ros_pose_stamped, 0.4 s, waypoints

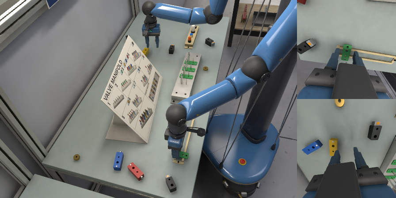R 378 -447 74, 0 1 -100, -84 54 1, 45. L 592 205 41, 0 0 -100, -69 -72 0, 45. Base. Camera 866 688 953, -24 -64 -73, -90 43 -9
right_pose: {position: {x: 0.3778, y: -0.4466, z: 0.0737}, orientation: {x: -0.479, y: 0.878, z: 0.004, w: 0.000}}
right_gripper: {position: 0.0447}
left_pose: {position: {x: 0.5922, y: 0.2047, z: 0.0408}, orientation: {x: -0.928, y: 0.372, z: 0.002, w: 0.001}}
left_gripper: {position: 0.0446}
base: {forward: 0.0000, left: 0.0000, turn_left: 0.000}

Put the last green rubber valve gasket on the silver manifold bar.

right_pose: {position: {x: 0.4033, y: -0.4912, z: 0.0493}, orientation: {x: -0.341, y: 0.940, z: 0.000, w: -0.002}}
left_pose: {position: {x: 0.5925, y: 0.2042, z: 0.0413}, orientation: {x: -0.929, y: 0.371, z: 0.002, w: 0.001}}
base: {forward: 0.0000, left: 0.0002, turn_left: 0.000}
